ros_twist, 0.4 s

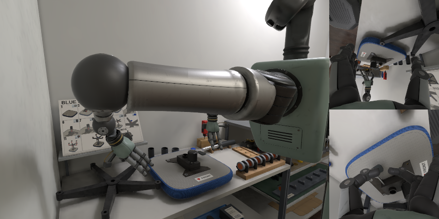R 473 -250 167, -1 2 -100, -74 67 2, 16, tips 0 -18 129, 23 102 129, 0 16 131, -23 100 131. L 523 290 223, 7 -54 -84, 99 13 0, 126, tips 0 76 145, 23 -74 147, 0 -74 147, -23 -74 147. Base. Camera -57 690 568, 69 -70 -17, -71 -70 -2

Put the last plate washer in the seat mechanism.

right_twist: {linear: {x: -0.009, y: -0.266, z: -0.058}, angular: {x: 0.01, y: 0.02, z: -0.36}}
right_gripper: {position: 0.016}
right_thumb: {thumb_x: 0.000, thumb_y: 0.000, thumb_z: 0.000}
right_index: {index_x: 0.000, index_y: 0.000, index_z: 0.000}
right_middle: {middle_x: 0.000, middle_y: 0.000, middle_z: 0.000}
right_ring: {ring_x: 0.000, ring_y: 0.000, ring_z: 0.000}
left_twist: {linear: {x: 0.000, y: -0.001, z: 0.001}, angular: {x: 0.00, y: 0.00, z: 0.00}}
left_gripper: {position: 0.126}
left_thumb: {thumb_x: 0.000, thumb_y: 0.000, thumb_z: 0.000}
left_index: {index_x: 0.000, index_y: 0.000, index_z: 0.000}
left_middle: {middle_x: 0.000, middle_y: 0.000, middle_z: 0.000}
left_ring: {ring_x: 0.000, ring_y: 0.000, ring_z: 0.000}
cmd_vel: {linear: {x: 0.000, y: 0.000}, angular: {z: 0.000}}
